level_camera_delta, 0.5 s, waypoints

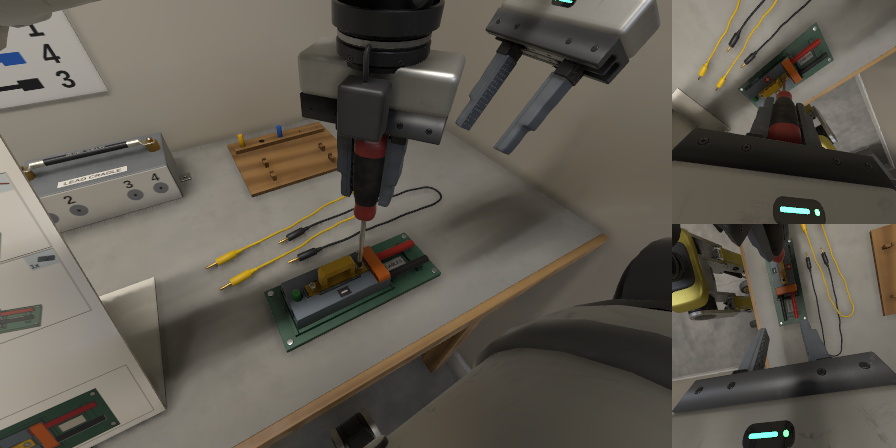R 160 152 279, -42 88 -21, -45 0 89, 44. L 32 186 224, 0 100 0, 92 0 -38, 29. Base. Head -30 47. Camera 374, 0 73 68, 100 0 0

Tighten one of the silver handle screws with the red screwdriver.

R500500500 L501494500500433500471 B500500500 E500500
